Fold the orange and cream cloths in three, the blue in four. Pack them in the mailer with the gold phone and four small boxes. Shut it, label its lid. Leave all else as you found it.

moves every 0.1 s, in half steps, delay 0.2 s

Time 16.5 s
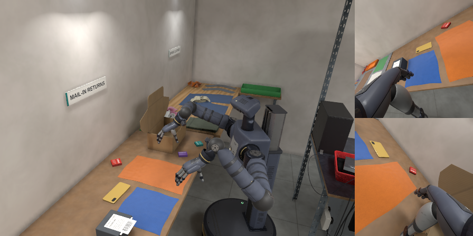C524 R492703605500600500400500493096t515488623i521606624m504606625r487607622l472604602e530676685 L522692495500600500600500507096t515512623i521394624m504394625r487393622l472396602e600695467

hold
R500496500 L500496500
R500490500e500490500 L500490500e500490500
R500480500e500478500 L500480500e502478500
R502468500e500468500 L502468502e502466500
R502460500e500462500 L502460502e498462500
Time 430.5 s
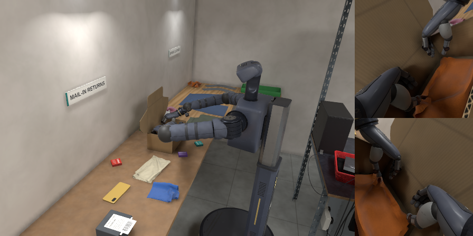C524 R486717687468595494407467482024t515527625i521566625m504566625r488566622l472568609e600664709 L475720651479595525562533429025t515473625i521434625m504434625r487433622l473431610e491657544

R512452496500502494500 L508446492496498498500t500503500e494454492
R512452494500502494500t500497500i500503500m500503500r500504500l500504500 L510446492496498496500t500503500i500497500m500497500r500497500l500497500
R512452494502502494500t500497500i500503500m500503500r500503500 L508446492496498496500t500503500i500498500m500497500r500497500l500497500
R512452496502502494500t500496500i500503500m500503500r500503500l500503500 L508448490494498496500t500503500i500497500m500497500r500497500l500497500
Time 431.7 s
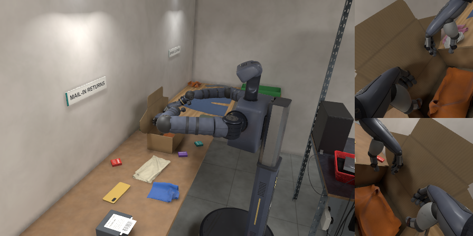C524 R491696685475597496405474485040t515519625i521574625m504574625r488575622l472577609e604654713 L478696647482596519565526429040t515480625i521426625m504426625r487425622l472424610e490641540

R504488500500500498500 L506508504498494496500t501496500i500501500m500501500r500502500l500502500
R508478500 L510516510494488492500t501491498i499504499m500502499r500505500l500505500
R510472504502500498500e502492502 L514518512494486492500t500497500i500501500m500501500e501496534
R512474504502498496500e506482504 L514516512494486492500t501490498i500505499m500503499r500505500l500505500
R510474502e504474504 L514516510494486492500t500500501i500502501m500502501r500504500l500502500
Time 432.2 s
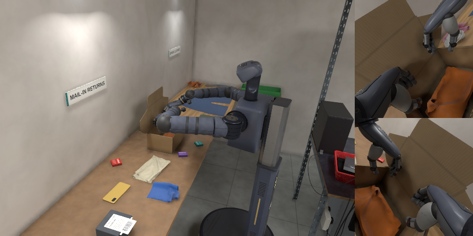C524 R492694685475597496404475485040t515519625i521574625m504574625r488575622l472577609e604653713 L479698647484597517569523431035t515477624i521427625m504427625r487427622l472426610e490642543

R510474502500498496500 L514518508494488492500t500498500i500504500m500504500r500505500l500505500
R510474502 L512518510494488492500t499500501i500503500m500504500
R508472502500500496500 L512518510494486492500t499497500i500505500m500505500r500505500l500505500
R508472502 L514516512494486492500i500504500m500505500l500504500
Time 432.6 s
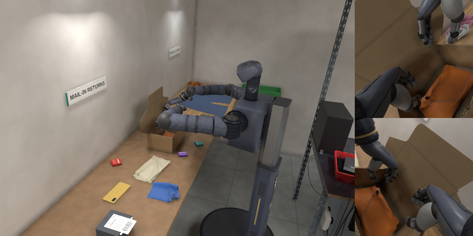C524 R495687686478598496404478483040t515519625i521574625m504574625r488575622l472577609e605648714 L483702649489599510578515439027t515472624i521431625m504430625r487434622l472431610e491642552

R510472502502498498500 L514516510494488492500t500496500i500504500m500504500r500505500l500505500
R510474502502498496500 L514518510494488492500i500505500m500505500
R510474504 L514518510494486492500t500497500m500505500r500505500l500505500
R508474504500498496500 L512518510494486492500t500496500i500504500m500505500
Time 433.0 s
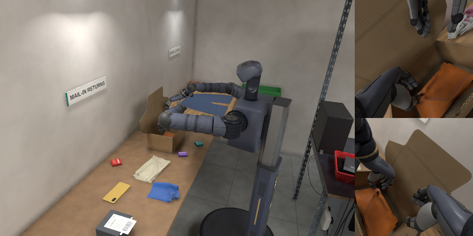C524 R497681686480598497404480482040t515519625i521574625m504574625r488575622l472577609e606645714 L486706652495600505584507446018t515469624i521436625m504436625r487439622l472437610e492644558

R508476502 L512518510494488492500i500505500m500505500
R506484500 L510524506496492494500t500496500m500504500
L506528502498494498500t501494498i500504499m500502499
L504532500498494498500t500498500i500501500m500501500
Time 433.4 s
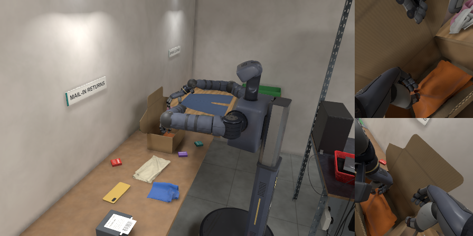C524 R499676687483598497403482482040t515519625i521574625m504574625r488575622l472577609e607643715 L489710654501600500589500454008t515465624i521442625m504442625r487443622l472441610e494647564

L502532502t500495498i500504499m500502499
L502532502500496498500t501490497i499506498m500503499e504512510
L504530502500496498500t500503501i500499500m500499500
L504530502498496498500t500499500i500501500m500500501
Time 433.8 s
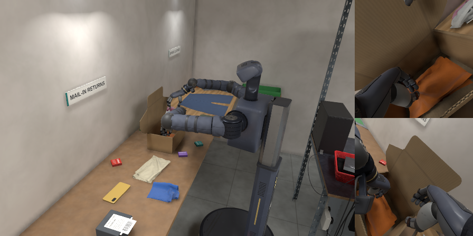C524 R499676687483598497403482482040t515519625i521574625m504574625r488575622l472577609e607643715 L490716654502600499590498457002t515461623i521444625m504444625r487443622l472441610e495650566

L504532502498494496500t500505502i500497501m500498501
L504532502
L502528502500496498500
L496520498500496502500
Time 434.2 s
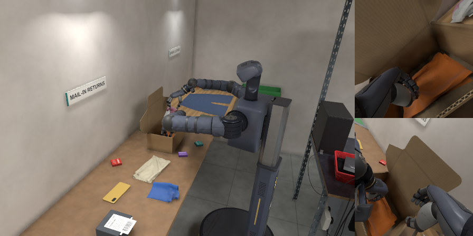C524 R499676687483598497403482482040t515519625i521574625m504574625r488575622l472577609e607643715 L491724654505600498592495461001t515460624i521445625m504444625r487443622l472441610e496654568

L490508496502496504500
L486504496502496506500
L486504496502496506500
L486504496502496506500
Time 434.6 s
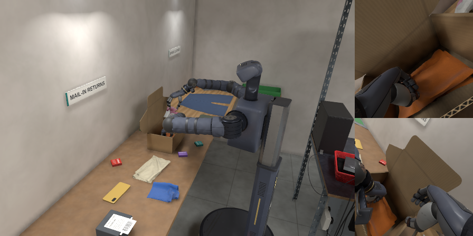C524 R499676687483598497403482482040t515519625i521574625m504574625r488575622l472577609e607643715 L490728654504600499593496463004t515462624i521443625m504443625r487443622l472441610e496656569

L486504494502496506500
L486504494502498506500
L488504496502498504500
L488502496502498504500
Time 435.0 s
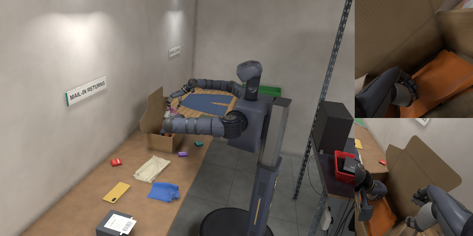C524 R499676687483598497403482482040t515519625i521574625m504574625r488575622l472577609e607643715 L486729653499600500594501466004t515462624i521443625m504443625r487443622l472441610e496657568

L486500496502498504500e498494498
L486500496502500504500
L486500496500500504500
L488500494500500504500
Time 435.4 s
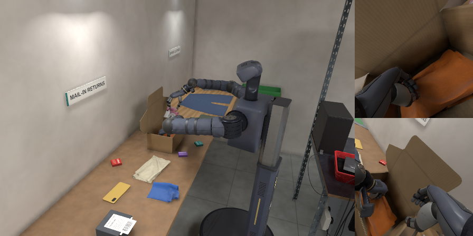C524 R499676687483598497403482482040t515519625i521574625m504574625r488575622l472577609e607643715 L483729653496600502594505467004t515462624i521443625m504443625r487443622l472441610e496656567

L488500494502500504500
L488502496502500504500
L486502496502500504500
L486500496502500504500
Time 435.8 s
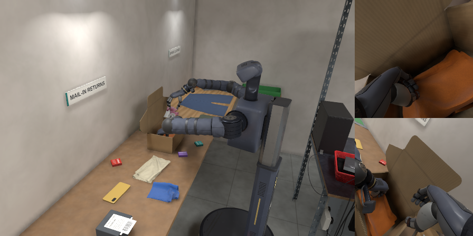C524 R499676687483598497403482482040t515519625i521574625m504574625r488575622l472577609e607643715 L480729652493600503594508467004t515462624i521443625m504443625r487443622l472441610e496657566

L486500494500500504500
L488500494500500504500
L488500496502500504500
L488500496502500504500
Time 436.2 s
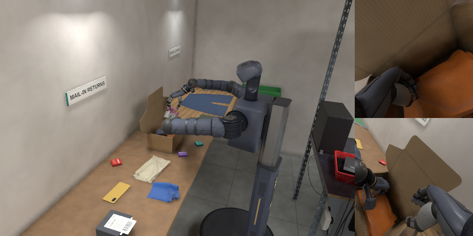C524 R499676687483598497403482482040t515519625i521574625m504574625r488575622l472577609e607643715 L477729651490599503594511467004t515462624i521443625m504443625r487443622l472441610e495657565

L486500496502500504500
L486500496502500504500
L486502494500500504500
L486500494500500504500
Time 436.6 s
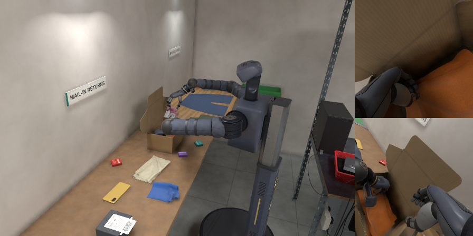C524 R499676687483598497403482482040t515519625i521574625m504574625r488575622l472577609e607643715 L474729650487599505594514467004t515462624i521443625m504443625r487443622l472441610e495657564

L488500496502500504500
L492500498
hold
hold
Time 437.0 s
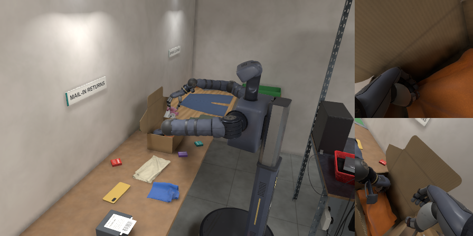C524 R499676687483598497403482482040t515519625i521574625m504574625r488575622l472577609e607643715 L471730649484599506593517468004t515462624i521443625m504443625r487443622l472441610e495658562

hold
L502492500m500501500
L502484500
L504480500e498484502
L504480498
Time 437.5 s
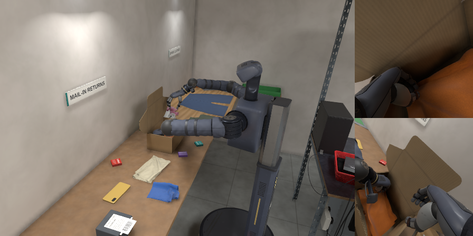C524 R499676687483598497403482482040t515519625i521574625m504574625r488575622l472577609e607643715 L471729649484599506593517468004t515462624i521443625m504444625r487443622l472441610e494657562

L504480498498500498500m500499500
L504478498t500501500m500498500r500499500l500499500
L506460498500504498500
L508440496500510500500t500502500i500498500m500498500r500498500l500498500
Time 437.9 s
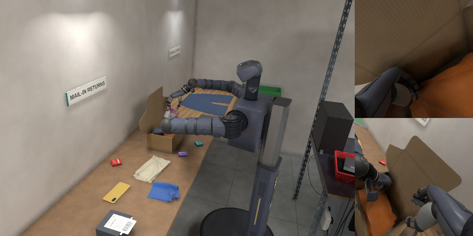C524 R499676687483598497403482482040t515519625i521574625m504574625r488575622l472577609e607643715 L472724649485599505593516468004t515462624i521443625m504444625r487443622l472441610e494654562

L510430494498512500500e492456480
L512430494498512498500t500502500i500498500m500498500r500498500l500498500e492450476
L512432496500512498500
L512434496500514498500t500504500i500496500m500496500r500496500l500496500
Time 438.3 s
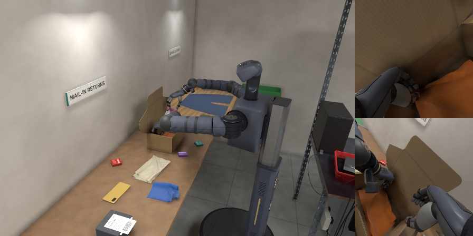C524 R499676687483598497403482482040t515519625i521574625m504574625r488575622l472577609e607642715 L473714648485599505591516462007t515464624i521442625m504442625r487441622l472440610e492648558

L514432490500518498500t500504500
L518436482500520498500t500504500i500496500m500497500r500496500l500496500
L518438480500520500500t500505500i500495500m500496500r500495500l500495500e497464458
L518438482500522500500e499464460
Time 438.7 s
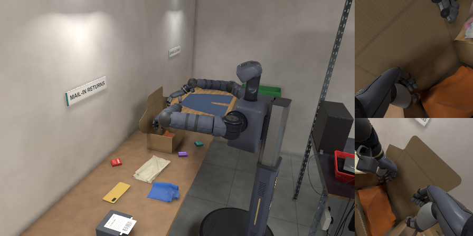C524 R499676687483598497403482482040t515519625i521574625m504574625r488575622l472577609e607643715 L476699647487599507587515452014t515467624i521439625m504438625r487438622l472436610e491639552

L518440484498522500500t500506500i500494500m500494500r500494500l500494500e501464462
L516444484500520500500e503470464
L510464490500512500500
hold
